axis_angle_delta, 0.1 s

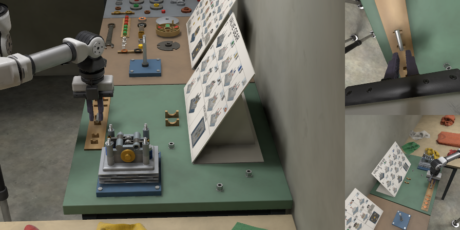R 543 -112 44, 0 0 -100, 100 1 0, 16. Base. Camera 749 -1532 890, 1 86 -51, 100 -2 -1

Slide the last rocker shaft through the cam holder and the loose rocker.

position: 0.1 0.3 -0.6; rotation: 0.82 0.49 0.31 0.1
base: 0.0 0.0 0.0
